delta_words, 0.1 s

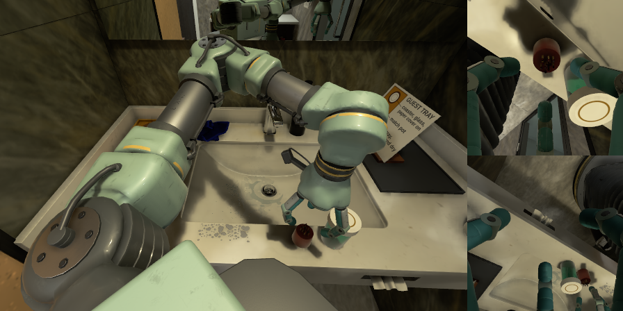R 458 281 55, 1 100 0, -100 1 -6, 79, tips 0 -48 147, 41 23 146, -41 24 147. L 163 396 239, 0 100 0, 38 0 92, 59, tips 0 38 147, 33 -19 146, -32 -19 147. Base. Head 48 42. Camera 496, 0 67 74, 100 0 0

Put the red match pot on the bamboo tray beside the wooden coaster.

R right 0 tipaway 0 open 1t500500500i500500500m500501500 L right 1 down 29 away 1 open 1t500500500i501500500m499500501 B500500500
